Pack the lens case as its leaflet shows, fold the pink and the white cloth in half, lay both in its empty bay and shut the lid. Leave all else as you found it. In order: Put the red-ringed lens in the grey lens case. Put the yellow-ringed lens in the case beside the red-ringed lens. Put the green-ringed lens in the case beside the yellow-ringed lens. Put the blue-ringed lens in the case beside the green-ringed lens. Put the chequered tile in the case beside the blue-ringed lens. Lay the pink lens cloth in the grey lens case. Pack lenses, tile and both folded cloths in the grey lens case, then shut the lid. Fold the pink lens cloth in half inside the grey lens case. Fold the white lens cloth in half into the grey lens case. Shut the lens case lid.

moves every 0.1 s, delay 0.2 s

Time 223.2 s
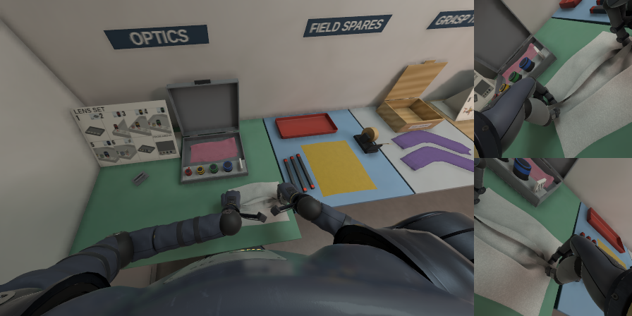C557 R547672311500600499481501598000t516534624i517551625m506544570r491541563l479539557e615605239 L498673302500600502502502400000t516463623i517446624m507456569r490459561l479460555e419623256 E491557

Rm500500497l500500498 L500500499t500493498m500500497l501499498
Rm500500497r500500497l500500498 Li501506498m500500497r500499497l500499498
Rm500500497l500501498 L500499500i501507498m500500497l500500498
R500499501m500500497r500501497l500501498 L500498500m500499498l500499498
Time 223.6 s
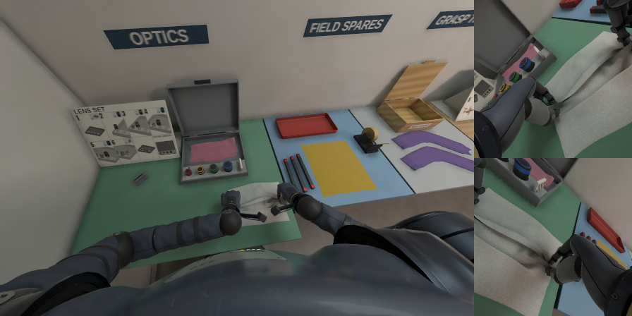C557 R547672311500600499481501598000t516535624i517551625m506544567r490541560l479540554e615605239 L498672302500600501502501400000t516463623i517447624m507456566r490459558l479459553e419623256 E491557

R500496502m500501498l500501498 L500496501r499499499l500499499
R499490503i502490497m500501498e504496506 L499489503t500491498
R499483505r500501499l500501499 L499483505i501507497
R499478506 L499478507t501491497
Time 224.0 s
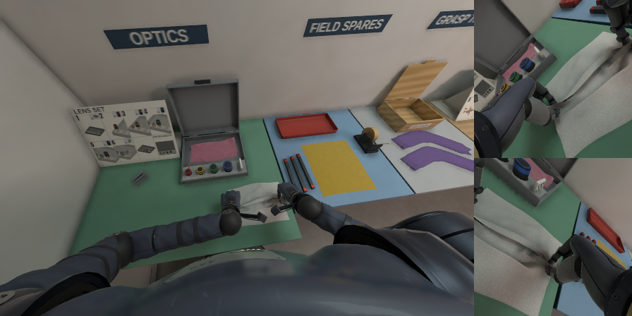C557 R548671311500600499481501598000t516535624i517551625m506544564r490541557l478541552e616604240 L497671302500600501502501400000t515463623i517447624m507455563r490458556l478458551e419622256 E491557

R498474507t500512497i501489496r500502499 L500475507t501491497i502508497
R498474507 L499474508e501495512
R499476507 L499476507i501509497e501495513
R499482505t501513496i502488495 L500482505
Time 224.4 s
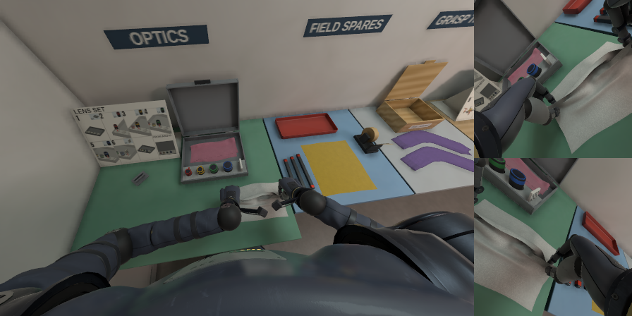C557 R547662313500600500481500598000t515535624i517550625m506545563r490543556l478542551e618602244 L497662305500600501502501400000t516462623i517446624m507455563r490458556l478458551e419621259 E491557

R499489503 L500488503
hold
R500498500 L500498500
hold
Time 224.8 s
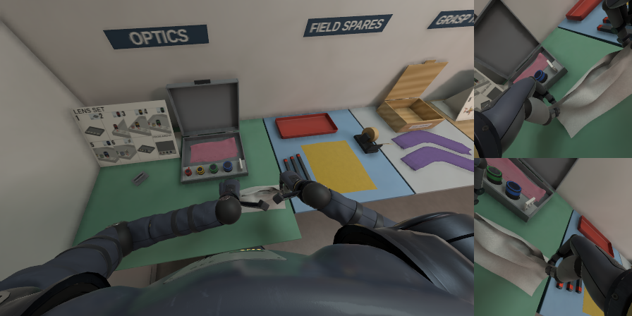C557 R546655315500600500481500598000t515535625i517551625m506545563r490543556l478542551e619601246 L497654307500600501502501400000t515463624i516447625m507455563r490458556l478458551e419620262 E491557

R500500500
hold
hold
L500500500
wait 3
R495496501 L495496501
R488492502501499500500 L488492502500499500500
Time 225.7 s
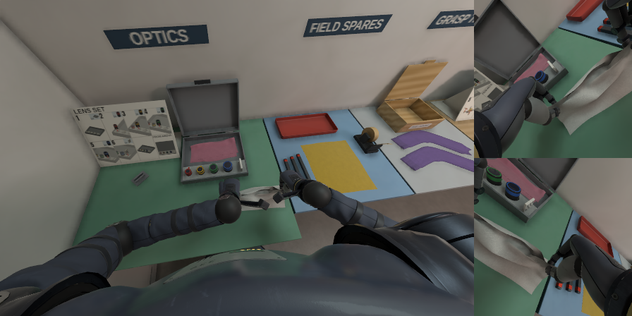C557 R546655315500600499481501598000t515535625i517551625m506545563r490543556l478542551e619601246 L497654307500600501502501400000t515463624i516447625m507455563r490458556l478458551e419620262 E491557

R478485504501498500500 L477486505501498500500
R469479506502497500500 L467481507501497500500
R462477507502497501500 L461478508501497500500e469486499
R460479509502497501500 L459479509502497500500e466483498
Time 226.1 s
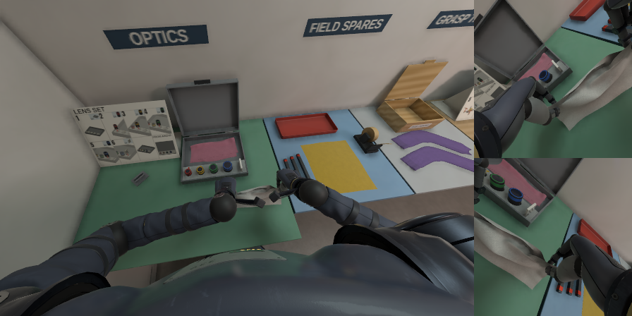C557 R540650317500600501479499598000t515535625i517551625m506545563r490543556l478542551e612608250 L490650308500600502504502400000t515463624i516447625m507455563r490458556l478458551e412617261 E491557

R458483511503498500500 L457484512e463480493
R457488513503499500500 L456489513502499501500e462478489
R455492515503500501500 L455493515503499501500e462477486
R456495517503500501500 L456495517504500500500e464476485
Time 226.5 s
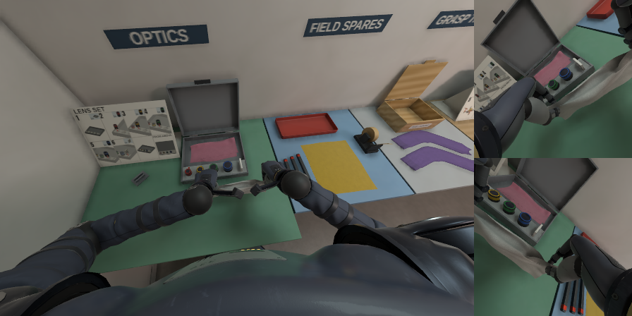C557 R523642321499600505475495597000t515535625i517551625m506545563r490543556l478542551e595619260 L472642312500600504507504400000t515463624i516447625m507455563r490458556l478458551e397609258 E491557

R460497522504500501500 L460497522504500500500e470477487
R466498528504500501500 L466498528504500500500e478480492
R475501535505500502500 L475501535505500500500e489487500
R483505540505500502500 L482504541505500501500e497494507
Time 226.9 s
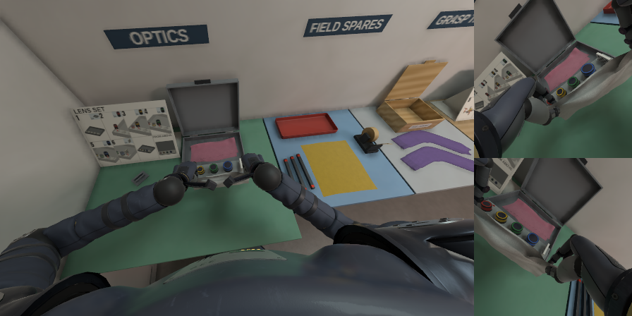C557 R505640329498600509476490596000t515535625i517551625m506545563r490543556l478542551e578625269 L455640321499600510508510401000t515463624i516447625m507455563r490458556l478458551e384600253 E491557

R489509543504500501500 L489508543504500501500e505499512
R493512543503500501500 L492511543503500500500e509502515
R495516540 L494516540e511504515
R496519536502500501500 L495519536502500500500e512505514
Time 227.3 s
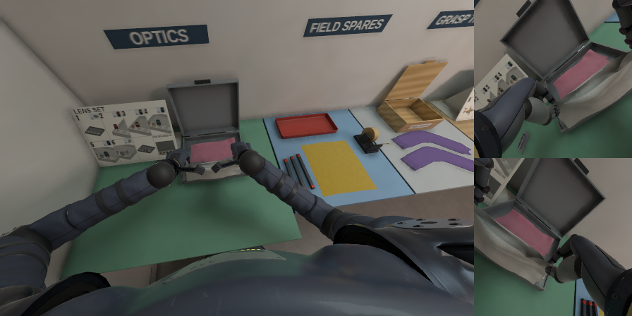C557 R497643346497599515476485596000t515535625i517551625m506545563r490543556l478542551e571624278 L447643338498599516507516402000t515462624i516447625m507455563r490458556l478458551e385599258 E491557

R496520533 L496521532
R497522531 L496522530
R497522529 L496521528
R497521527 L497521526
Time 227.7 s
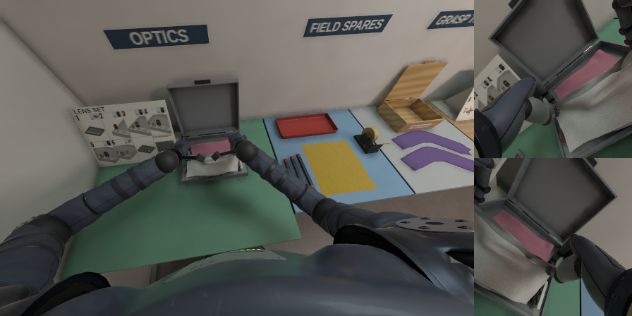C557 R494652363496599517476483595000t515535625i517551625m506545563r490543556l478542551e566622284 L444652355498598517507517402000t515462624i516447625m507455563r490458556l478458551e390601264 E491557

R497519525 L497519524
R498518522 L497517522
R498514520 L497514520
R499512518 L498513518
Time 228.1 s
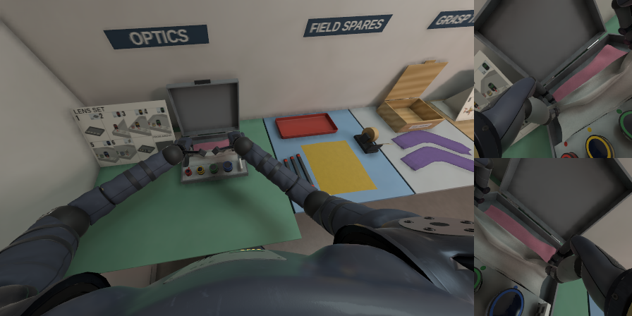C557 R492660374496598517476483595000t515535625i517551625m506545563r490543556l478542551e561620289 L442660365499598517508517402000t515462624i516447625m507455563r490458556l478458551e396602269 E491557

R498510517 L498511517e510499512
R498511516 L498510517
R498510516500500500500 L498509516
R498509514 L498509514
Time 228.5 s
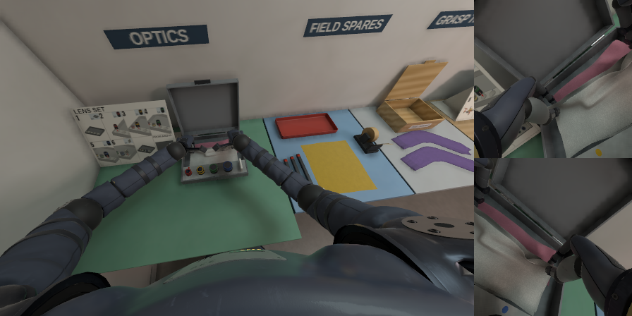C557 R491665381496598517476483595000t515535625i517551625m506545563r490543556l478542551e557618293 L441665373499598517507517402000t515462624i516447625m507455563r490458556l478458551e401602274 E491557

R498506511 L498506510
R499504507 L499504506
L500501503
hold
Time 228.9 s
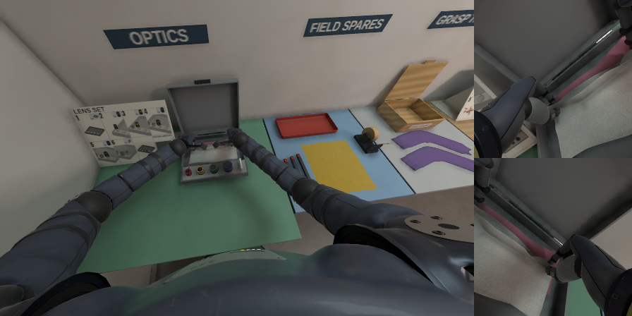C557 R491668386496599517476483595000t515535625i517551625m506545563r490543556l478542551e553616296 L440668378499598517507517402000t515462624i516447625m507455563r490458556l478458551e405602277 E491557

hold
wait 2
Rt500508498i501494498m500500503r500499502l500499501 Lt501495498i501504498m500500502r500500502l500501501
R500500501t500499499i500506500m500499506r500498506l501499503 Lt500503500i500495500m500503505r500501504l501503503
Rt500494500i499513500m500499510r500499506l501498507 L500500500t500509501i499489501m500501509r500501506l501502507
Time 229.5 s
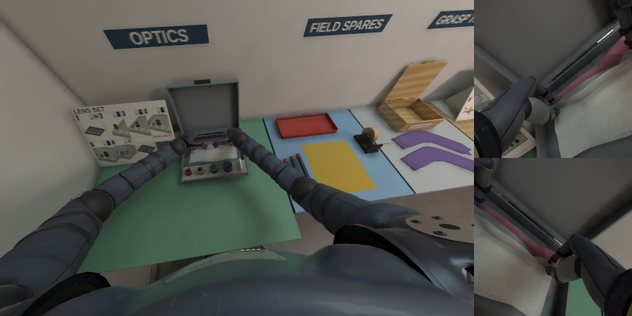C557 R491668386496598517476483595000t515535625i517551625m506545563r490543556l478542551e553616296 L440668378499598518507518402000t515462624i516447625m507455563r490458556l478458551e405602278 E491557

Rt499492500i498514500m500499508r500499504l501498506 Lt499510501i498488501r500501504
Rt500494500m500499504 Lt500506501i499493501m500500504l500500504
Ri499504500m500500502r500500502l500500502 L500500500t500502500m499500502r500500502
Rr500500502l500500502 Lm499500502l500500501
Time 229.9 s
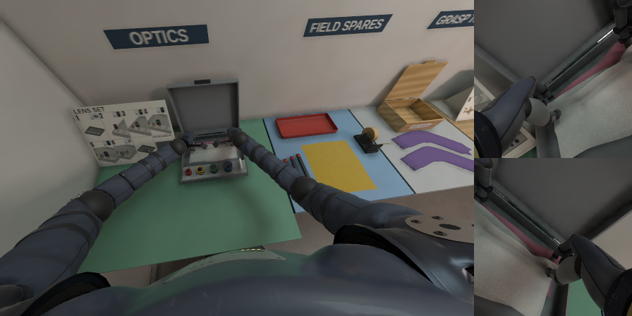C557 R491668387496598517476483595009t515529624i515564625m507543573r490541562l479539558e553616296 L440668378499598518508518402010t515471624i515436625m507456572r490459562l479461558e405602278 E491557

Lr500500502
R500500501r500500502 L500500501m500500501r500500502
R500500503r500499501 L499500503
R499499507r500499501 L499499507r500501501
R499498510 L499498510
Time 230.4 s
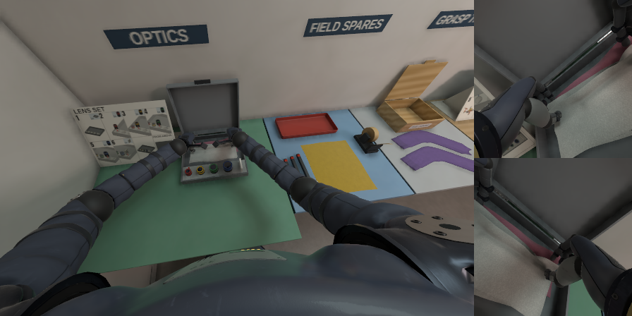C557 R491668387496598517476483595011t515528624i515566625m507543574r490541565l479539560e552615296 L440668379499598518508518402011t515471624i516435626m506457574r490459565l478461559e405602278 E491557

R498498513 L499498513
R498496513 L498496514
R498490511 L498490511
R499484506e503493507 L499483506
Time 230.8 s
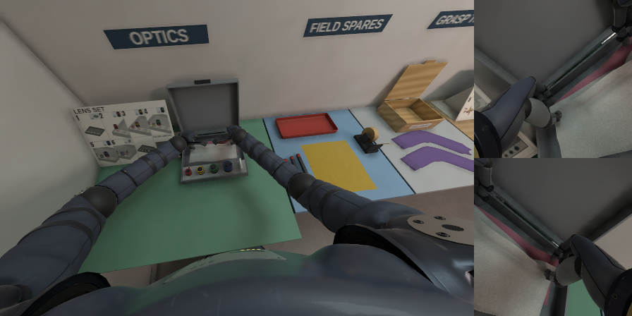C557 R490668391496599517476483595011t515528624i515566625m507543574r490540566l479539560e550612300 L440668383499598517507518402011t515471624i515435626m506457574r490460566l478461559e408601282 E491557

R500476497 L500477497
R502471489 L502471490
R503471483 L502470483e479492492
R503473482 L503473481
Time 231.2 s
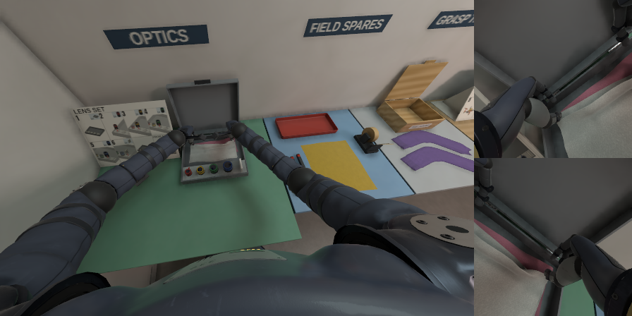C557 R489660392496598517476483595011t515528624i515566625m507543574r490540566l479539560e553612301 L439660384499598518508518402011t515471624i515435626m506457574r490460566l478461559e404598281 E491557

R502480485 L502480485
R501487490 L502488490
R501494496 L501494495
hold
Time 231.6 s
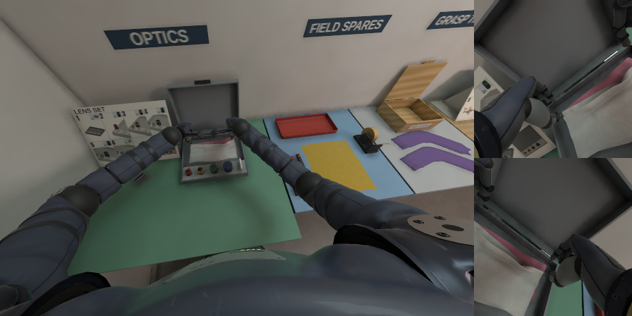C557 R491650386496598517476482595011t515528624i515566625m507543574r490540566l479539560e557614299 L440650378498598518508518402011t515471624i515435626m506457574r490460566l478461559e398596278 E491557

hold
hold
R503497496 L502493502t500504500i500496499
R508495492500501500500 L505485505501499500500
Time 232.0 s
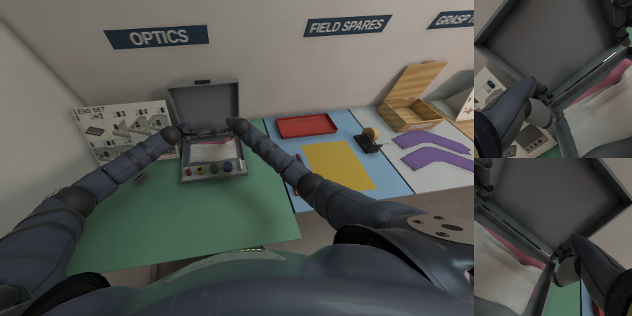C557 R491649385496598517476483595011t515528624i515566625m507543574r490540566l479539560e557614298 L440649377498598518508518402011t515471624i515435626m506457574r490460566l478461559e397596278 E491557

R516492485 L509472509503499500500
R521489480501502500500 L512462511504498500500
R525487476501502500500 L513453514504498501500e505486516
R526486474501502500500 L514451514504498501500e506483519
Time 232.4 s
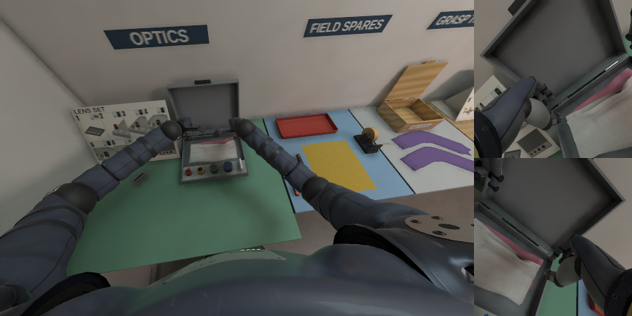C557 R498645378496598518478482596011t515528624i515566625m507543574r490540566l479539560e564616295 L444636381498598522510522403016t515475624i516431625m506457575r490460566l478461559e399594281 E491557

R527486474501502500500 L514450515504498500500e508483519
R527486474500502500500 L515451515504498500500e511484518
R527486474500502500500 L515451515505498501500e512482519
R527486474500503500500 L514451515505497501500
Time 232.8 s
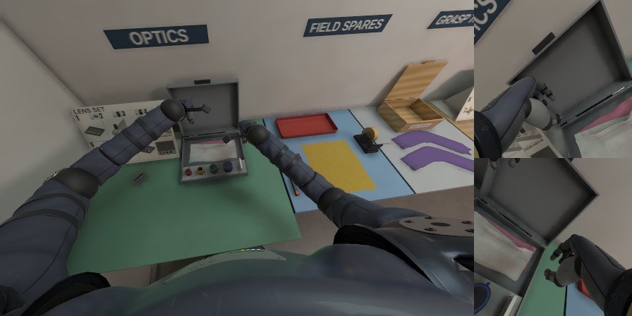C557 R508639369496598519480480596011t515528624i515566625m507543574r490540566l479539560e576618287 L449617387497596527512527404016t515475624i516431625m506457575r490460566l478461559e402587289 E491557

R527486473e529497483 L514453516504497501500
R528485473501502500500e531494482 L515456519503498500500
R531485470 L516464524503499500500
R533486468 L515472528
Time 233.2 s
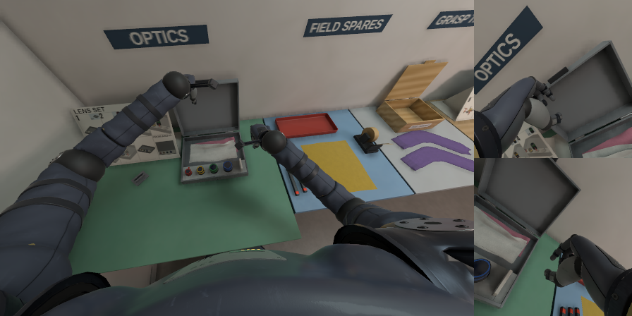C557 R522633356497598521484479596011t515528624i515566625m507543574r490540566l479539560e588617279 L456595396495594533515533407016t515475624i516431625m506457575r490460566l478461559e409578297 E491557

R534486468 L513482531
R532487469 L509492532
R527491474 L504504527
R520496481 L499512520
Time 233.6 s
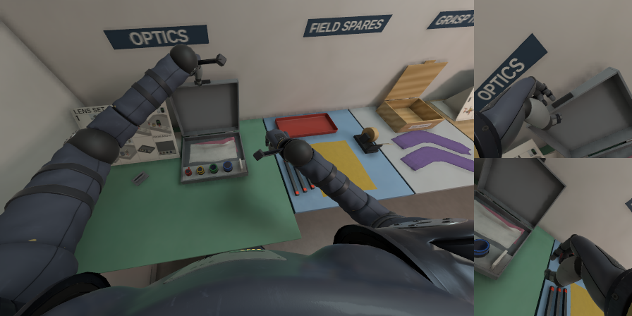C557 R534627344497598521484479596011t515528624i515566625m507543574r490540566l479539560e604612268 L460589408495594533515534407016t515475624i516431625m506457575r490460566l478461559e420570305 E491557

R512501488 L498517512
R507505493 L498518504
R503505496 L501514491502500500500
R502504498 L502508480503500500500e482513492
